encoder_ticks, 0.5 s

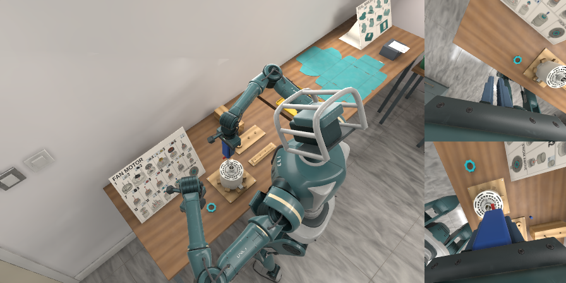R joints 105 15 -95 105 -76 86 14, 373 8 1051, 1 0 -100, 96 -27 1, 42. L joints 119 82 -101 128 -76 101 -127, 320 331 1079, 0 0 -100, 10 -99 0, 9. Torso joints 422. Base. Camera -11 625 2147, 35 -46 -82, -83 -56 -4
3248,2220,969,3238,1182,3023,2209,42,3400,2981,897,3504,1185,3199,601,9,422,0,0,2048

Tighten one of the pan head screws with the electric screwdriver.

3242,2221,965,3241,1176,3017,2210,32,3400,2980,897,3502,1185,3199,601,9,422,0,0,2048
